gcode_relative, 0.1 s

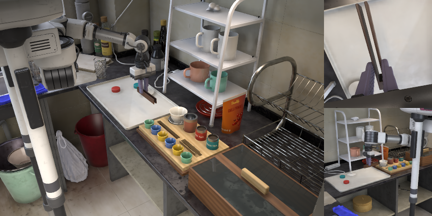R 648 163 105, 0 0 -100, -100 -2 0, 15. Base. Camera 14 -985 784, 46 72 -51, 84 -54 -1

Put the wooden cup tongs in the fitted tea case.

G91 G1 X-2.8 Y-24.6 Z0.8 A0.3 B-0.2 C-0.3 S0.0
